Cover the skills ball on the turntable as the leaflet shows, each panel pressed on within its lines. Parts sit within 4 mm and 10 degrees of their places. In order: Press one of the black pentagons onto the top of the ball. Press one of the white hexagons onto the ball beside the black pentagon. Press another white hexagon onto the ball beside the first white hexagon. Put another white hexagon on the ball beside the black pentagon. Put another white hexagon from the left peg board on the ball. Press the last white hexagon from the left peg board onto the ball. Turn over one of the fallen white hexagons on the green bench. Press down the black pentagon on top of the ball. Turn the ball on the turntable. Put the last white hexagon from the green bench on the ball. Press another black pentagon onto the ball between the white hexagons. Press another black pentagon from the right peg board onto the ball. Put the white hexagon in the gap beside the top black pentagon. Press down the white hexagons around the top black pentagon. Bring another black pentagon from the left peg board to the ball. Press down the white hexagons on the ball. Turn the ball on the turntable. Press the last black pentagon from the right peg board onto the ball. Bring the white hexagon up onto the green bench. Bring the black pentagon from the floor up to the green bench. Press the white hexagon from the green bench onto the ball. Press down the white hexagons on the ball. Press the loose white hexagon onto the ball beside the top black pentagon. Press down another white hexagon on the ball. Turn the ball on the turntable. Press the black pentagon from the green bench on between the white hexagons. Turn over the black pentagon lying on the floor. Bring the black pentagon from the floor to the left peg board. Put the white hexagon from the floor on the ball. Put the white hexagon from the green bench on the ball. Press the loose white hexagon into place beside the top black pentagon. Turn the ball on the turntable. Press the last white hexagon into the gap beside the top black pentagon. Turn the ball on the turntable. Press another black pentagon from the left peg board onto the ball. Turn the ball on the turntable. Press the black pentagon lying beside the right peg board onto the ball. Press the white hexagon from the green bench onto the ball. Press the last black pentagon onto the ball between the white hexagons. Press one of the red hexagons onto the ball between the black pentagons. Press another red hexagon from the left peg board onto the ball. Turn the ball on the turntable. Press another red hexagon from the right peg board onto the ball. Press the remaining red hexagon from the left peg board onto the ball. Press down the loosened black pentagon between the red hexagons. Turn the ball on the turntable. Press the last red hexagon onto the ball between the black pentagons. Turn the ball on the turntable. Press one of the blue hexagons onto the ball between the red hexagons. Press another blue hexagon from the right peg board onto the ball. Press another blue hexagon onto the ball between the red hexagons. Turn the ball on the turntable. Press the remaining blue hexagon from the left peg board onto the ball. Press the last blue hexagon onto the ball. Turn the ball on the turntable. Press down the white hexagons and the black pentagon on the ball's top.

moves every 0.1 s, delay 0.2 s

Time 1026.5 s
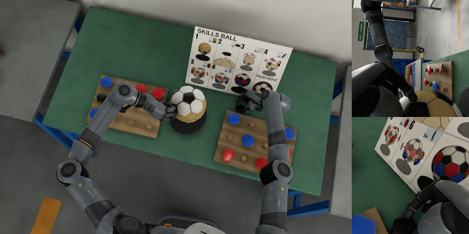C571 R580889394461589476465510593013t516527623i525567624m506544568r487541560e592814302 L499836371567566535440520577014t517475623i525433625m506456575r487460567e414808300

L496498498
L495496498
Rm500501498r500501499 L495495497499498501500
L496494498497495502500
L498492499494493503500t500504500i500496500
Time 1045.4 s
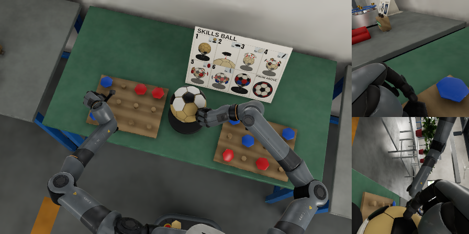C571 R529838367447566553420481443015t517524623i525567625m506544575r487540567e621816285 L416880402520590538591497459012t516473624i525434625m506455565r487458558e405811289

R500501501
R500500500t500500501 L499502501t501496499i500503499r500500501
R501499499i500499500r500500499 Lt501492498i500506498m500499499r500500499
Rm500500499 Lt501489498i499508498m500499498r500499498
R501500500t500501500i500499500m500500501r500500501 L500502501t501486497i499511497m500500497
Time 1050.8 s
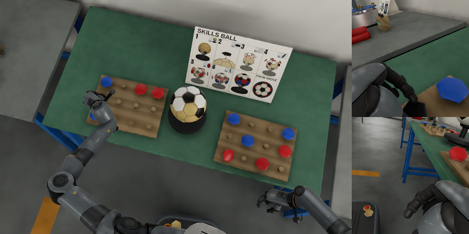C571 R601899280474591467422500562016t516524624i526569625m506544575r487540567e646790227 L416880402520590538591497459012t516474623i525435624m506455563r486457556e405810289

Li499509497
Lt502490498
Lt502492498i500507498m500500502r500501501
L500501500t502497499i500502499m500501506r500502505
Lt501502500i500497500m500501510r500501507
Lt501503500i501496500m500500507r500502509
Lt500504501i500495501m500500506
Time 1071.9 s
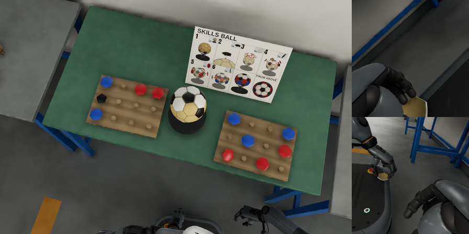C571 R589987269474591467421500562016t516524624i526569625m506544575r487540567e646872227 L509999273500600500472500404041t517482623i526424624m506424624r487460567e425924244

L501500505500497500500
L501500505500497500500
L501500506500497500500
L501500505500497500500t500499500
L500500504500497500500
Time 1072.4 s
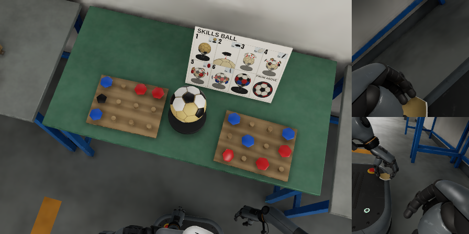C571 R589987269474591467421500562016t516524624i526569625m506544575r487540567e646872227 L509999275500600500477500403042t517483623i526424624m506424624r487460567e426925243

L500500503
L500500502
hold
hold
L499498500499499500500
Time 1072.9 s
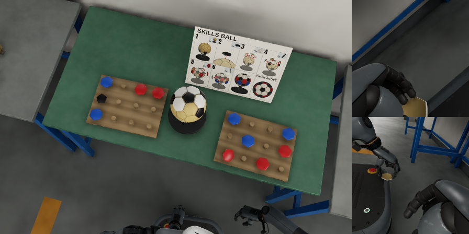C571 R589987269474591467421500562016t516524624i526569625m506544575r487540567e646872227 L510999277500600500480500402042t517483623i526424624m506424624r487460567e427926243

L499496501499498500500
L499497503499498500500
L500499507499499500500
L501501509495500501500e501501510
L501503508489500502500
L500505507486500503500
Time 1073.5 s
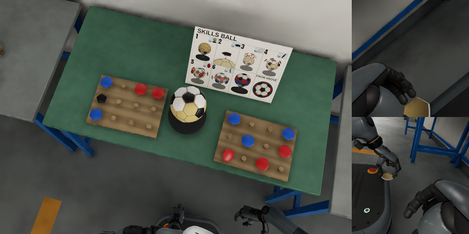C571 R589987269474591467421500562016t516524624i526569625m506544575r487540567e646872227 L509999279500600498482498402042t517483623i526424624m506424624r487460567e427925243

L501506505484500502500
L501506504484500502500
L501505503485500502500t500498500i500502500m500502500
L500503502489500502500t500497500i500501500
L500501500493500501500t500498500i500501500
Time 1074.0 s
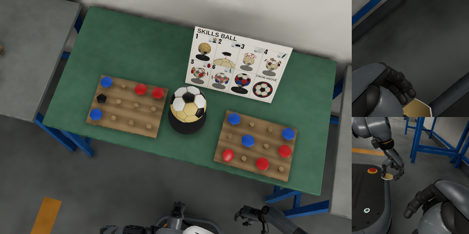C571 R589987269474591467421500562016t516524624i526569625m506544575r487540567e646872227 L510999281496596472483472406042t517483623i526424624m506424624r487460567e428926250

L500500498496500501500
Lt500495499i500503500m500502499r500500499
L500500499499500500500t501500500i500499500m500501500r500500501
Lt500496500i500501500m500502500r500500499
Lt500501500i500501500r500500501
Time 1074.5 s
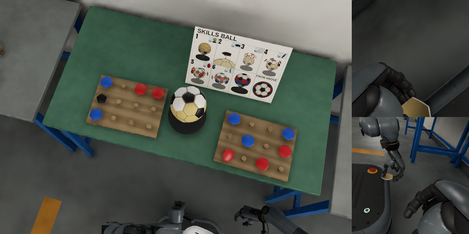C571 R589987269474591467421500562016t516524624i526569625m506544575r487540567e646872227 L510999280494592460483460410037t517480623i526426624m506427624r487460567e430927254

Lt500498500r500500499
Lt500501500r500500501
Li500501500m500499500
L500500500501500500500
L500499499503500500500
L500499497505500499500
L500499498504500499500
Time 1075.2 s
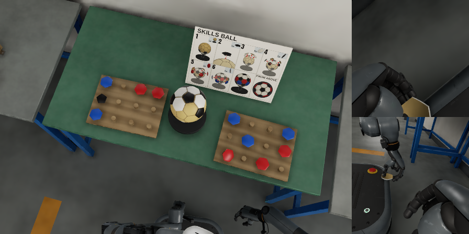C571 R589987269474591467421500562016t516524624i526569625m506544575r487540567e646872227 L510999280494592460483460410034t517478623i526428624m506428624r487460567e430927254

hold
hold
hold
L500499499504499500500
L500497498507498500500e498499494
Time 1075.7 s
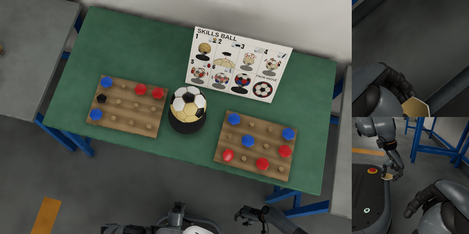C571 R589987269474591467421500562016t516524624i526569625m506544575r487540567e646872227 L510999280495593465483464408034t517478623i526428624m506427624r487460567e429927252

L499497496508499499500
L499498496509500498500
L500498495509500498500
L500498495509500499500
L499498496509500499500
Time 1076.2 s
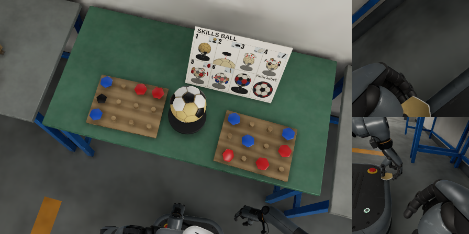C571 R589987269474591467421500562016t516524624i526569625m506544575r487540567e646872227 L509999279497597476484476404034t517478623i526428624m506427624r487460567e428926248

L499498495509500499500
L499499495508500499500
L500499495507500499500
L500499496505500499500
L500499497504500499500
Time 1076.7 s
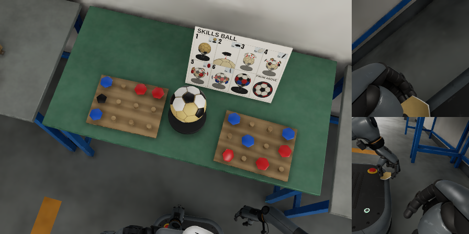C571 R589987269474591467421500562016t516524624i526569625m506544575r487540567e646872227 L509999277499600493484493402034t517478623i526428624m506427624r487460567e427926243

hold
hold
hold
L500499499
L499497498
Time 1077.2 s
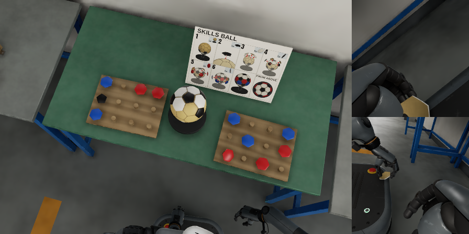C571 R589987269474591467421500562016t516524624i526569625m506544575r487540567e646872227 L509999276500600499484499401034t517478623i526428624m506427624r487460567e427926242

L499496497
L500496496
L499496495
L499495495
L499494494
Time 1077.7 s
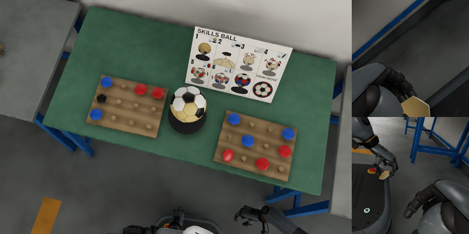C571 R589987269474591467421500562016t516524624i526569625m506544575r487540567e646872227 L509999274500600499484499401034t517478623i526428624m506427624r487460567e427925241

L499494494
L499495494e497498501
L500496494
L500497497
hold
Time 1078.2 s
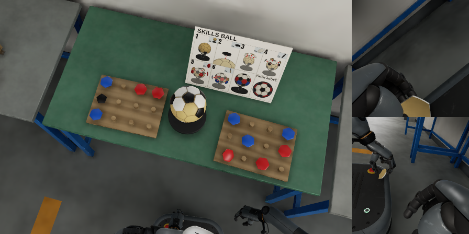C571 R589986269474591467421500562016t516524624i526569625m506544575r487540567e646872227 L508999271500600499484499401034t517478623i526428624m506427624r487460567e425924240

hold
hold
L500502499
L499503497
L499503496
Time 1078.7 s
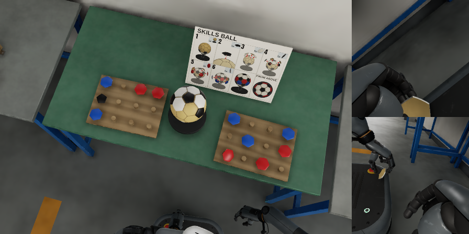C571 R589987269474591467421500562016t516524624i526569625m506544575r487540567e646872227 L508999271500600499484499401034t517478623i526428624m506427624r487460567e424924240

L500504497
L500505497
L500505497
L500505496
L500504496
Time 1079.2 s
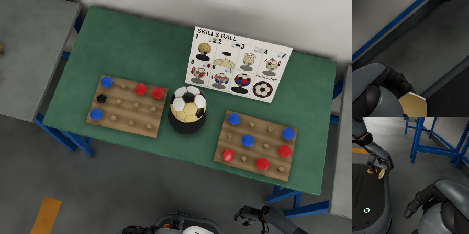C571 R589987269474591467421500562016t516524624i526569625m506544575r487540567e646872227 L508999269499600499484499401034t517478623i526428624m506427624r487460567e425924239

hold
hold
hold
L500501501r500500499
Lt500496500i500502500m500502500r500500498
L500500501t500499500i500501500r500500499
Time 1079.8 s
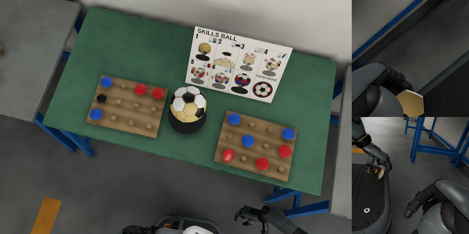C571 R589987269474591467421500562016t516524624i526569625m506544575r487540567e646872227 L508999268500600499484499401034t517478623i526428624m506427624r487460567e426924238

L500500501t500496500i500504500m500504500
L500500502t500497500i500504500m500504500r500500501
Lm500504500
Lt500497500i500504500m500504500
Lt500497500i500504500m500504500
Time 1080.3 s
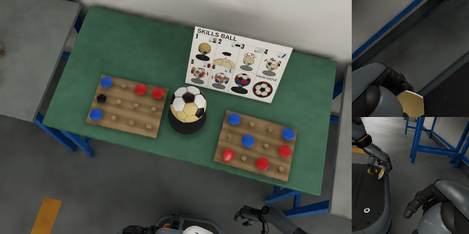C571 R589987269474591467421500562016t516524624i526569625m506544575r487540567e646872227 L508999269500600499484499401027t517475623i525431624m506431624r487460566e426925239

Lt500497500i500504500m500504500
Lt500497500i500503500m500503500
Lt500501500i500499500m500499500
Lt500497499i500501499m500502499r500500499
Lt500499500i500501500m500501500r500501500
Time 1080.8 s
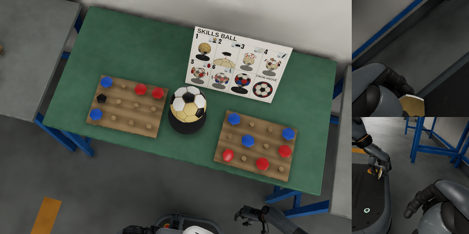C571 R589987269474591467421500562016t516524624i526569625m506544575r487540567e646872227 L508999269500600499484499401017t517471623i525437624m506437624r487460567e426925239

Li500501500m500501500r500500499
Lt500496499i500502500m500501500r500500499
Lt501491498i500504499m500504499r500500497
Lr500500497
Lt499503502i500499501m500499501r500500502
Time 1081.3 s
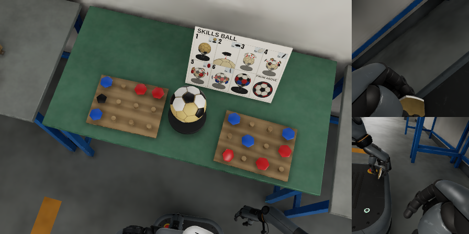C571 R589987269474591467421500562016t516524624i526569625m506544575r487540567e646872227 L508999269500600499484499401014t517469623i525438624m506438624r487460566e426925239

Lt499504502i500498501m500499501r500500503
Li500499501m500500501
Lt500498500i500501500
Lt500494498i500503499m500504499r500500498
Lt500497500i500503500m500503500r500499500
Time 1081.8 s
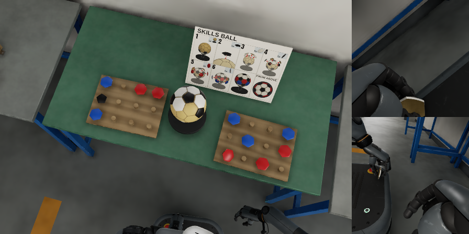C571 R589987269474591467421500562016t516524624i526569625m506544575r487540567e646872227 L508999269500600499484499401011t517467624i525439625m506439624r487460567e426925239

Lt500497500i500501500m500501500
Lt500495499i500502500m500502499r500500498
Lt500498500i500503500m500503500r500500501
Lt500497500i500504500m500504500
Lt500502500i500499500m500499500
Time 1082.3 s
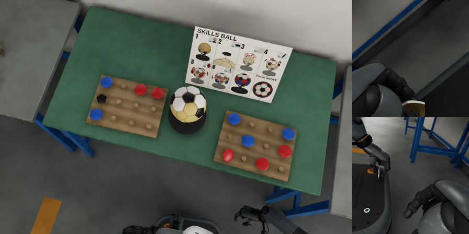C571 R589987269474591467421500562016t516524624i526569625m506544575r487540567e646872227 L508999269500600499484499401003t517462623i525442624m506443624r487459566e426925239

Lt501497499i500500499m500499499r500500499
Lt501493498i500502499m500501499r500500497
Lt501492497i500504498m500503498
Lr500500497
Li500505499m500504499r500500497
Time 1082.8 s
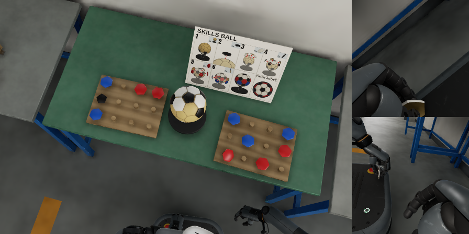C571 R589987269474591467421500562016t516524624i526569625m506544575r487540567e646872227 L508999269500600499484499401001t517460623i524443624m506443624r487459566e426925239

Lm500504499r500500497
Lr500500497
Lt500493498r500500497
hold
Lr500499497
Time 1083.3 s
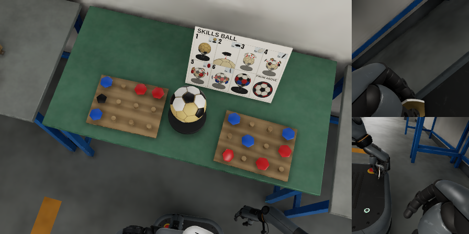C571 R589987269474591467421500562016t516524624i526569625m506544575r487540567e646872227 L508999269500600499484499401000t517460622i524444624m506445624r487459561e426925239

hold
L500498500
L500496500t501492498r500499499
L500494500
L500492500
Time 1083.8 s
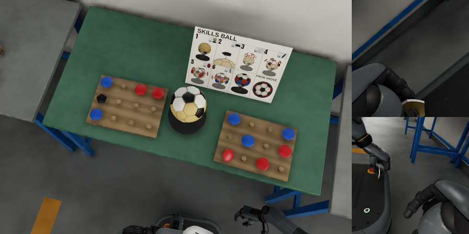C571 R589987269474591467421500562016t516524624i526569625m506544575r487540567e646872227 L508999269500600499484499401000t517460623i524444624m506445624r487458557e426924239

L500488500
L500486500
L500485501
L500485501
L500490500
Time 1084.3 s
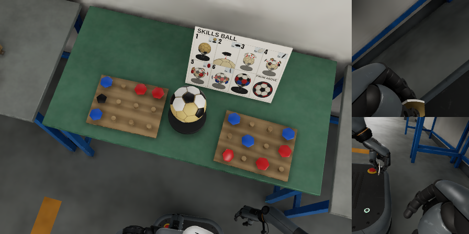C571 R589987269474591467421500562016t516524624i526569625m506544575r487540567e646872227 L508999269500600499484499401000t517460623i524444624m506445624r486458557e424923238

hold
hold
hold
R500499500 L500499500
R500496500e500497500 L500496500e500496504
R500492500e500492500 L500491500e500491504
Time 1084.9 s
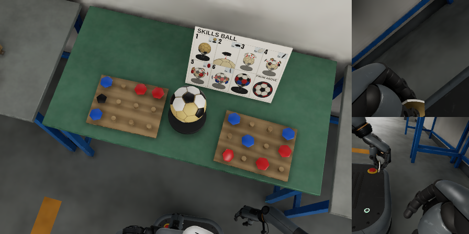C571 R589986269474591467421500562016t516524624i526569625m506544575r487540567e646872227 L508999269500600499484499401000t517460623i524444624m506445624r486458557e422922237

R500488500e500488500 L500487500e500487501
R500483500e500484500 L500484500e500484500
R500479500e500480500 L500480500e500481500
R500476500e500477500 L500476500e499479499
R500476500e500476500 L500475500e499479499
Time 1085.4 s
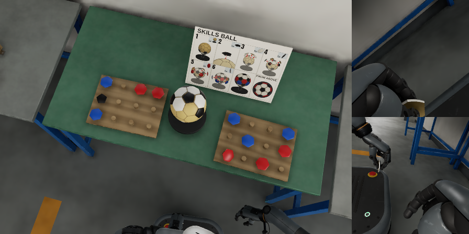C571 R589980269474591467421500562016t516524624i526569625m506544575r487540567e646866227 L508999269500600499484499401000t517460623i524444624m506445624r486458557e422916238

R499477500e500478500 L500477500e499479500
R500479500e500480500 L500480500e500480500
R500480500e500480500 L500480500e500480500
R500481500e500482500 L500481500e501480500
R500481500e500481500 L500481500e501480500
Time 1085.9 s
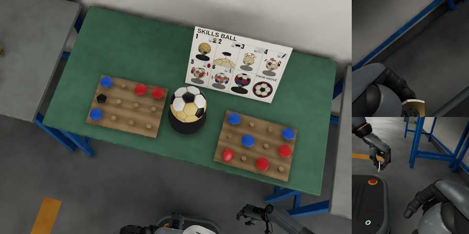C571 R589967269474591467421500562016t516524624i526569625m506544575r487540567e646854227 L508988269500600499484499401000t517460623i524444624m506445624r486458557e421905238

R500480500e500480501 L500479500e500480500
R500480500e500480501 L500480500e500480500
R500479500e500479500 L500480500e500480500
R500480500e500480500 L500480500e500480500
R500481500e500481500 L500481500e500480500
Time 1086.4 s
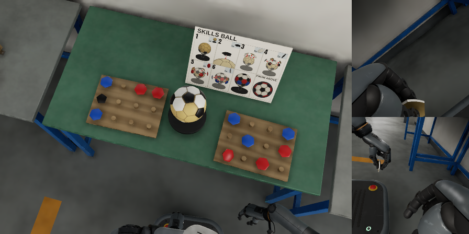C571 R589956269474591467421500562016t516524624i526569625m506544575r487540567e646842227 L508977269500600499484499401000t517460623i524444624m506445624r486458557e421894238

R500480500e500480500 L500480500e500480500
R500480500e500480500 L500480500e500480500
R500479500e500480500 L500479500e500480500
R500480500e500481500 L500480500e500480500
R500480499e500481500 L500480500e500480500
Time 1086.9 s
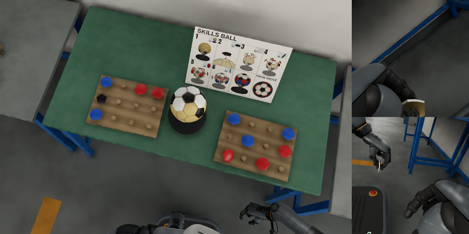C571 R589945269474591467421500562016t516524624i526569625m506544575r487540567e646831227 L508966269500600499484499401000t517460623i524444624m506445624r486458557e421883238

R500480499e500481500 L500480500e500480500
R500480500e500481500 L500480500e500480500
R500481500e500482501 L500481500e500480500
R500481500e500481501 L500481500e500480500
R500480500e500481500 L500481500e500480500
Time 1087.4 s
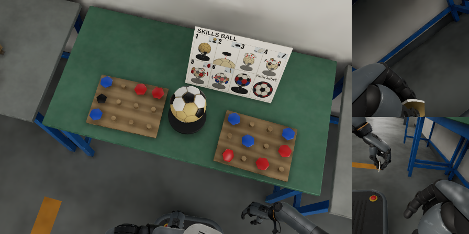C571 R589934269474591467421500562016t516524624i526569625m506544575r487540567e646820227 L508955269500600499484499401000t517460623i524444624m506445624r486458557e421872238

R500479500e500480500 L500480500e500480500
R500480500e500481500 L500479500e500480500
R500481500e500482501 L500481500e500480500
R500484500e500484501 L500484500e501481501
R500488500e499488501 L500488500e502484501
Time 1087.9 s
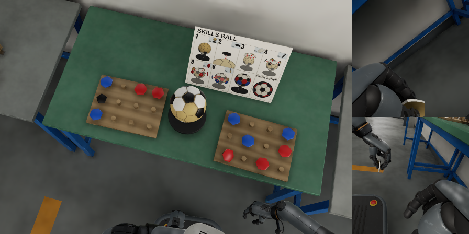C571 R589923269474591467421500562016t516524624i526569625m506544575r487540567e646809227 L508944269500600499484499401000t517460623i524444624m506445624r486458557e421861238

R499493500 L500493500e501490500
hold
hold
L500499500
hold
hold
